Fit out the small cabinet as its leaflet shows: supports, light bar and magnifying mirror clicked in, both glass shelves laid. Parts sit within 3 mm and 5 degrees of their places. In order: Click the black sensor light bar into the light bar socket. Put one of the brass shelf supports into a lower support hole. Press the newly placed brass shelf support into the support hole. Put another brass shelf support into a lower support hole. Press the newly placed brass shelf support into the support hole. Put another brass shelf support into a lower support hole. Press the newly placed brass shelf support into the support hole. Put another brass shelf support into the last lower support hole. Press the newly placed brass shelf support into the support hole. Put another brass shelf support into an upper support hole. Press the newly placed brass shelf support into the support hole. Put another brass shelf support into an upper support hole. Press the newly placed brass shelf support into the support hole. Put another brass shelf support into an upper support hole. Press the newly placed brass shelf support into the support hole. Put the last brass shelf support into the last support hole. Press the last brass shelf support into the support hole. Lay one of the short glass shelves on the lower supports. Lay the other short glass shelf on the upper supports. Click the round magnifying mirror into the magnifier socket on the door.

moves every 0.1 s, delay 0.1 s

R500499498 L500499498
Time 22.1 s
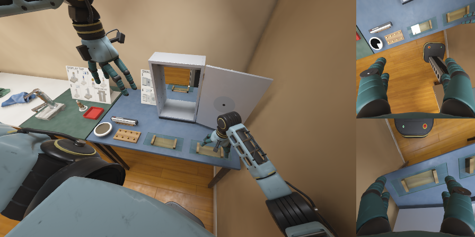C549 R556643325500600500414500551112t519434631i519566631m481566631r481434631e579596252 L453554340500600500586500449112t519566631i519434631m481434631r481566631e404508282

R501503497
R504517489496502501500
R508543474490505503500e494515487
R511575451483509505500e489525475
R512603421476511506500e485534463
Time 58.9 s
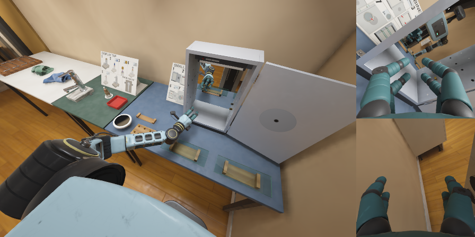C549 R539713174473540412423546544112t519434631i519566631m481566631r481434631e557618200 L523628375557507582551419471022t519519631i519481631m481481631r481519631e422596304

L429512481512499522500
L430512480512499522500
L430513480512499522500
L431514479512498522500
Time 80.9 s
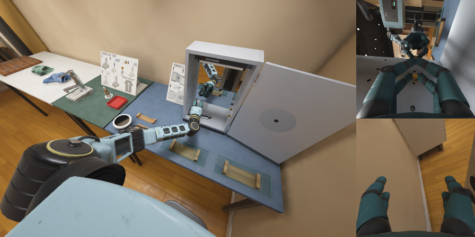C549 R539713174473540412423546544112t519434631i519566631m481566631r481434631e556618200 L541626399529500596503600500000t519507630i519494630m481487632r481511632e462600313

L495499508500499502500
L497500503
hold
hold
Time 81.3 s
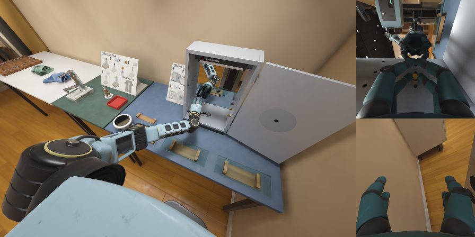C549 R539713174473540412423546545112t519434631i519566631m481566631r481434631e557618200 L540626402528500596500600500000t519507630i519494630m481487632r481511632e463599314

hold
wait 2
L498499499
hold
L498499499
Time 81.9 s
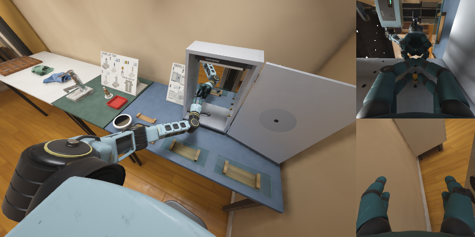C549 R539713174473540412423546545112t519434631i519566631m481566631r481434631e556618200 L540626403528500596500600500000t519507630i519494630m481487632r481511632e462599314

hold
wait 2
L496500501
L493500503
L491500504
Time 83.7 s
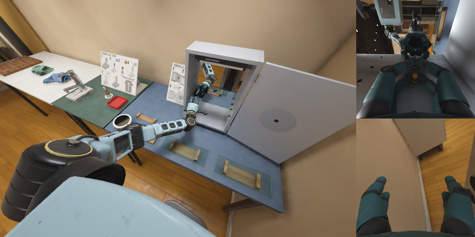C549 R539713174473540412423546545112t519434631i519566631m481566631r481434631e556618200 L535626405528500596500600500000t519508631i519494630m481487632r481511632e459599314

L498499500t500511501i500488501m500494500r500508500
L505499496m500494500r500508500
L512497493t500504500m500496500r500505500
L513491492m500499500r500502500
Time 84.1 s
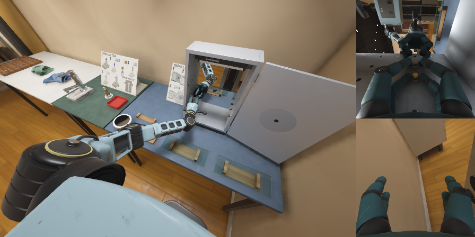C549 R539713174473540412423546544112t519434631i519566631m481566631r481434631e557618200 L535626405527500596500600500020t519518632i519483631m481481631r481518631e460599314

L509485494
L501484498
L494488502
L489493504
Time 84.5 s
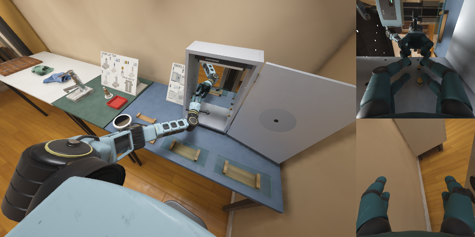C549 R539713174473540412423546545112t519434631i519566631m481566631r481434631e556618200 L538622403527500596500600500022t519519631i519481631m481481631r481520631e459599315

L487497505
L484498506r500499500
L482499508
L482499508
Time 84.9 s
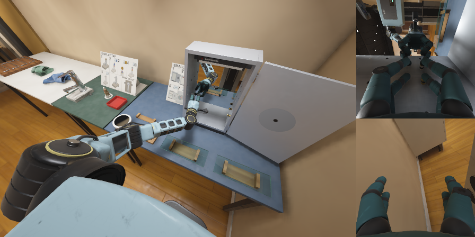C549 R539714175473540412423546545112t519434631i519566631m481566631r481434631e555618201 L535621404529501596500600499022t519519631i519481631m481481631r481521631e455599315

Lr500497499
hold
Lr500496499
hold
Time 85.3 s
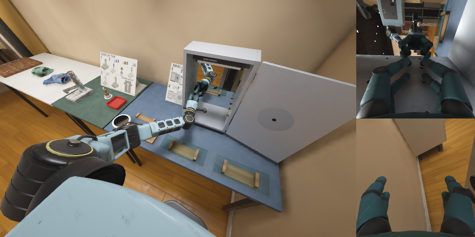C549 R538714175473540412423546545112t519434631i519566631m481566631r481434631e554618201 L534621405529501596502600499022t519519631i519481631m481481631r481521631e453599316

hold
L500501497502498501500r500495500e508499501
L513502486502499499500
L514503474502502493500r500495499
L509505464502505488500r500496499
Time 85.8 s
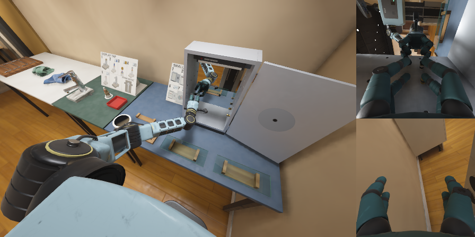C549 R539713174473540412423546544112t519434631i519566631m481566631r481434631e556618200 L537622402529499596504600500022t519519631i519481631m481481631r481518631e457599314

L499506459502507483500r500500499
L489507459503507480500r500502500
L478507461502507478500
L468506465501506476500e463503489
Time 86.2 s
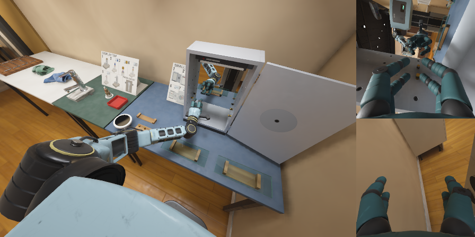C549 R539713174473540412423546545112t519434631i519566631m481566631r481434631e556618200 L537624389535491593523597501022t519519631i519481631m481481631r481517631e450603310

L458505469500506476500
L452505471498505476500
L445504475497504476500
L439502478496503476500
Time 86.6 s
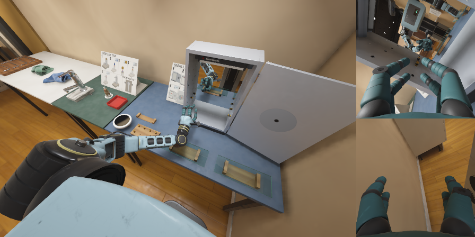C549 R539713174473540412423546545112t519434631i519566631m481566631r481434631e557618200 L523625379537483591548588496022t519519631i519481631m481481631r481518631e435602306

L434501482496502477500
L431501484495502477500
L430503486494502478500e456471493
L430505487492502479500
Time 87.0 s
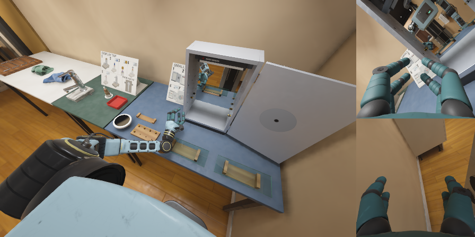C549 R540713174473540412423546544112t519434631i519566631m481566631r481434631e557618200 L502626373535480591569571489022t519519631i519481631m481481631r481518631e419595303

L430507488490502480500
L431510489488502480500
L432513490486502481500
L433516490484502482500
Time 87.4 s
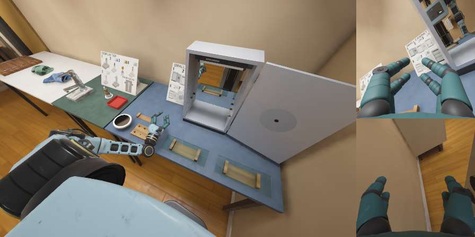C549 R540713174473540412423546544112t519434631i519566631m481566631r481434631e557618200 L478629370534484593583551479022t519519631i519481631m481481631r481518631e407583301

L436519491483502484500
L439521491482503485500
L442523492481503486500
L444524492480504486500
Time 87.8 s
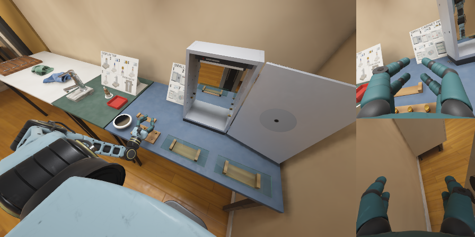C549 R540713174473540412423546545112t519434631i519566631m481566631r481434631e557618200 L457636367536496593589530467022t519519631i519481631m481481631r481518631e401571301

L448525493481504487500
L453525494482503489500
L462524495485503492500
L472522496488502494500
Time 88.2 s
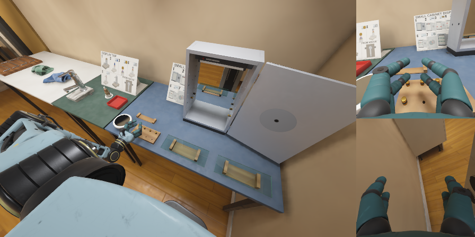C549 R540713174473540412423546545112t519434631i519566631m481566631r481434631e557618200 L440645365541511591590508458022t519519631i519481631m481481631r481518631e399566301

L482522498493501496500
L490522498496500497500
L496517499498500499500
hold
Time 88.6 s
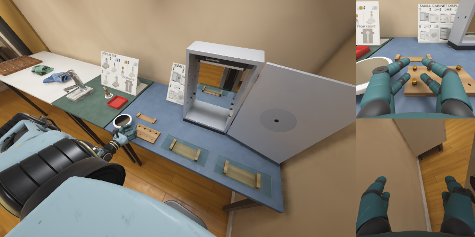C549 R540713174473540412423546545112t519434631i519566631m481566631r481434631e557618200 L434653364543517589590500456022t519519631i519481631m481481631r481518631e400570300

L500503500
L501501499
hold
hold
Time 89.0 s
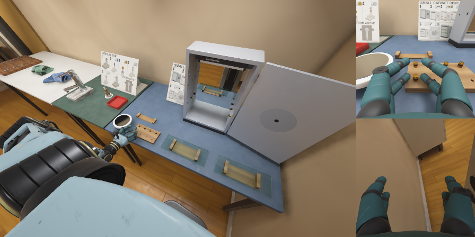C549 R540713174473540412423546545112t519434631i519566631m481566631r481434631e557618200 L434655364543517588590500456022t519519631i519481631m481481631r481518631e400571299

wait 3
L502499500
hold
hold
L501499499
hold
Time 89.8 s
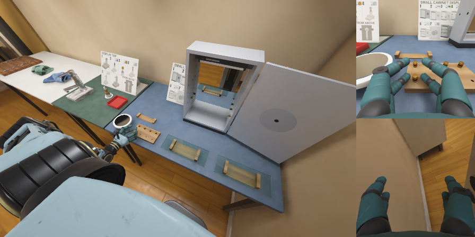C549 R540713174473540412423546545112t519434631i519566631m481566631r481434631e557618200 L434654364543517588590500456022t519519631i519481631m481481631r481518631e400571299

hold
Lt500495500i500506500m500505500r500496501
hold
L500499500t500494500i500506500m500505500r500496500
Lt500494500i500506500m500505500r500494500
Lt500494500i500506500m500505500r500494500
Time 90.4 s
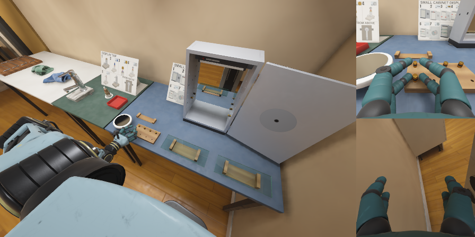C549 R540713174473540412423546545112t519434631i519566631m481566631r481434631e557618200 L434654365543517588590500456009t519513631i519488631m481486631r481514631e400571299

Lt500494500i500506500m500505500
Lt500494500i500506500m500500499r500500499
Lt500499499i500502499m500503499r500496498
Lt500497498i500506497m500508497r500491496
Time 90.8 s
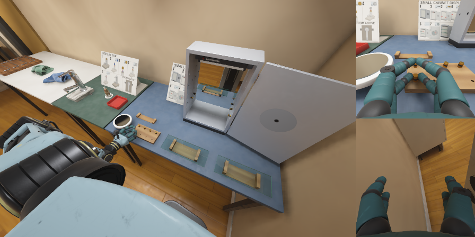C549 R540713174473540412423546545112t519434631i519566631m481566631r481434631e557618200 L434654365543517588590500456000t519507631i519493632m481487631r481513632e400571299

Lt500494496i500511494m500514494r500485494
Lt500491495i500515492m500518492r500481492
Lt500497499i500505498m500509497r500491497
Lt500499500i500502499m500506498r500494498
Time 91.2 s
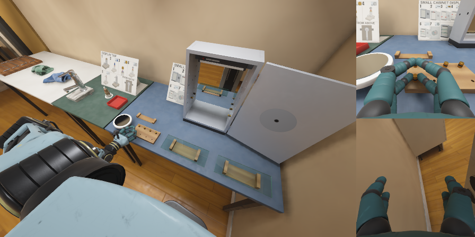C549 R540713174473540412423546545112t519434631i519566631m481566631r481434631e557618200 L434654365543517588590500456000t519506630i519495630m481488631r481511631e400571299

Lt499500500i500501499
L501498499t500500499
L501491499
L501484499
L505480499501500501500t500498500
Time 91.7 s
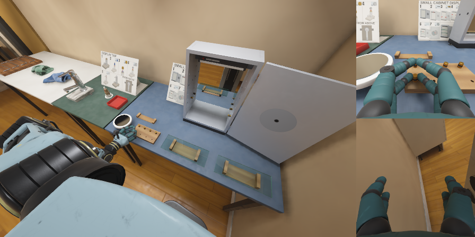C549 R540713174473540412423546544112t519434631i519566631m481566631r481434631e557618200 L434653365543517588590500456000t519508630i519494630m481487632r481511631e400569300

L510480499503499502500i500503499
L519483498506498505500
L527487497508496507500
L537491496511495510500
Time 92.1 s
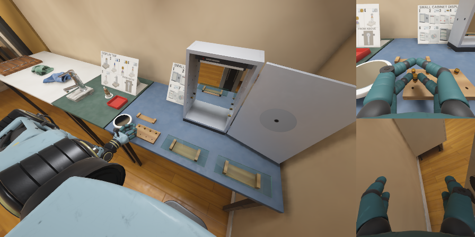C549 R540713174473540412423546544112t519434631i519566631m481566631r481434631e557618200 L438647364541515590590505458000t519507630i519494630m481487632r481511631e399565301

L546493497513495512500
L552493498515495514500
L556493499515495515500
L559492501515496517500e517538498
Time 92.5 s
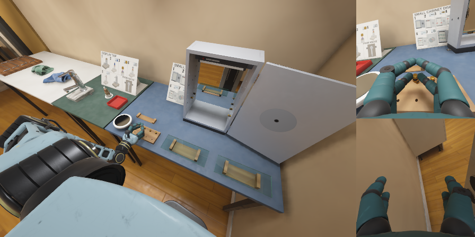C549 R540713174473540412423546545112t519434631i519566631m481566631r481434631e557618200 L453645363534507594591523466000t519507630i519494630m481487632r481511631e402575299

L562492504514497519500e522538500
L565491507513498520500
L566490509513499521500
L567489511512500522500
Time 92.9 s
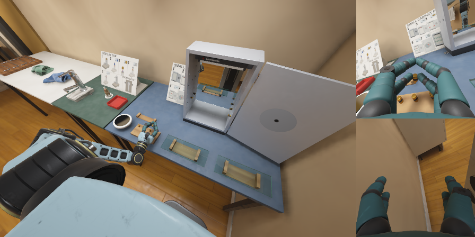C549 R540713174473540412423546545112t519434631i519566631m481566631r481434631e557618201 L473642365529497596585547475000t519507630i519494630m481487632r481511631e410588299

L567488512511501522500
L567487514509501523500
L566487515509502523500
L564487517508502523500e538518513
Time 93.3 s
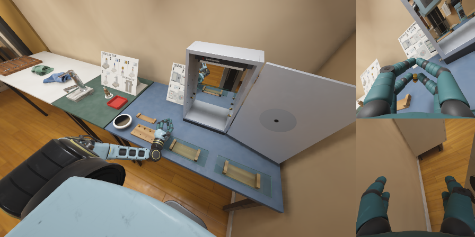C549 R540713174473540412423546545112t519434631i519566631m481566631r481434631e557618201 L496638369530493595570570483000t519507630i519494630m481487632r481511631e421598301

L562487517507502524500e540514515
L559486518507501524500
L556486518506500524500
L550486518506499524500
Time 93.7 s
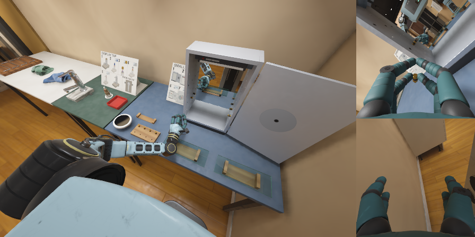C549 R539713174473540412423546545112t519434631i519566631m481566631r481434631e557618200 L517634375533492594548587490000t519507630i519494630m481487632r481511631e435603305

L544487519505499524500
L536487519504498524500
L528487520503496524500
L519488519502495521500
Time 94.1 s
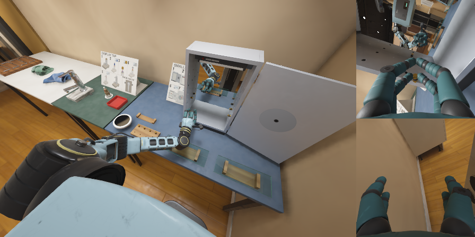C549 R539713174473540412423546544112t519434631i519566631m481566631r481434631e557618200 L531630382532495594523597497000t519507630i519494630m481487632r481511631e447604308

L512490517501496518500
L503493514501497513500
L496494512501498509500e501494508
L494496508
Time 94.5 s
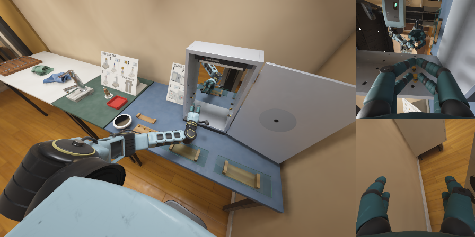C549 R539713174473540412423546545112t519434631i519566631m481566631r481434631e556618200 L535627387528499596503600500000t519507630i519494630m481487632r481511631e451603310

L495498505500499503500
hold
hold
hold
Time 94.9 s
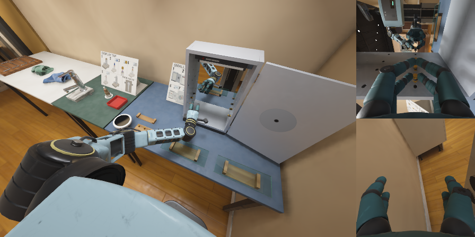C549 R539713174473540412423546545112t519434631i519566631m481566631r481434631e557618200 L534626389527500596500600500000t519507630i519494630m481487632r481511631e451602311

hold
hold
L499499498
hold
hold
L499499499
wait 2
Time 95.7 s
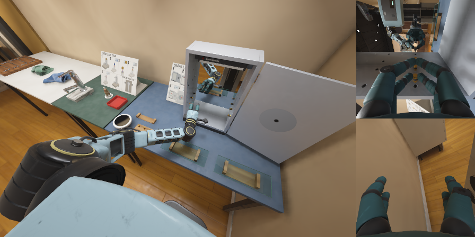C549 R539713174473540412423546545112t519434631i519566631m481566631r481434631e557618200 L533626389527500596500600500000t519507630i519494630m481487632r481511631e450602311

L496499500
L493499501
L491500502
L491500503
